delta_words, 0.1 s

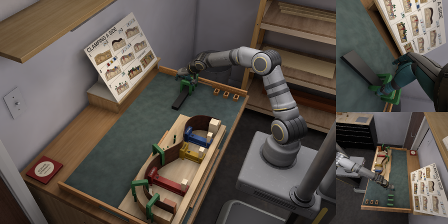R 89 973 1232, 14 96 24, -88 0 48, 54, tips 13 -6 104, 13 84 105, 5 37 63. Base. Camera 1105, 0 69 72, 100 -1 0

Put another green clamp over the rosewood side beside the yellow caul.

R right 13 down 4 away 40 tipnear 1 ccw 2 tipleft 1 open 1t500500500i500500500m500500500 B500500500
